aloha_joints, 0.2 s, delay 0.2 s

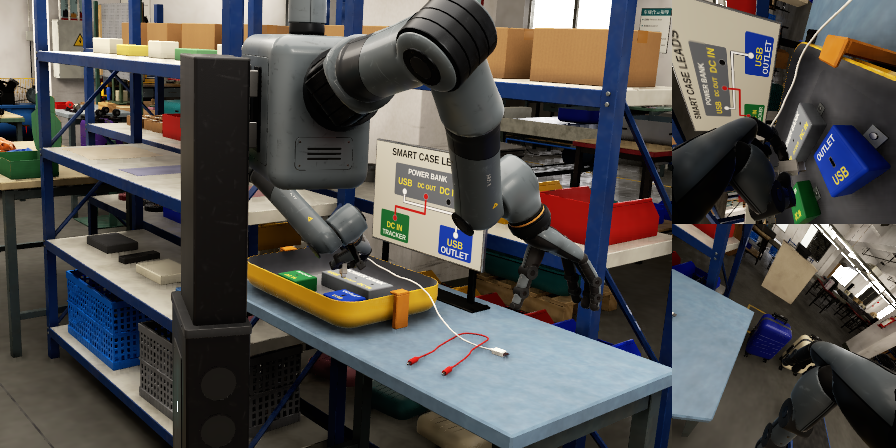R joints -54 108 7 141 7 -38 97, 389 -292 261, 0 0 -100, 100 0 0, 96, tips 17 -13 122, 29 106 123, 6 107 125, -18 107 121. L joints -18 65 -50 119 -22 -95 82, 275 429 120, -27 63 -73, -88 -47 -7, 6, tips 17 -30 107, 25 -58 110, 6 -45 64, -14 -43 56. Torso joints 820. Base. Camera -326 -1365 651, 30 93 -22, 95 -30 4
[-0.311, 1.131, -0.880, 2.070, -0.380, -1.650, 1.432, 0.06, 0.017, -0.030, 0.107, 0.025, -0.058, 0.110, 0.006, -0.045, 0.064, -0.014, -0.043, 0.056, -0.946, 1.885, 0.128, 2.469, 0.130, -0.663, 1.686, 1.00, 0.017, -0.013, 0.122, 0.029, 0.106, 0.123, 0.006, 0.107, 0.125, -0.018, 0.107, 0.121, 0.820, 0.000, 0.000, 0.000]

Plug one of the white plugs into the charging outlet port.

[-0.269, 1.048, -0.924, 1.923, -0.400, -1.604, 1.436, 0.00, 0.018, -0.036, 0.105, 0.024, -0.050, 0.106, 0.006, -0.045, 0.064, -0.013, -0.043, 0.056, -0.946, 1.883, 0.128, 2.469, 0.130, -0.663, 1.684, 1.00, 0.017, -0.013, 0.122, 0.029, 0.106, 0.124, 0.006, 0.107, 0.125, -0.018, 0.107, 0.121, 0.820, 0.000, 0.000, 0.000]
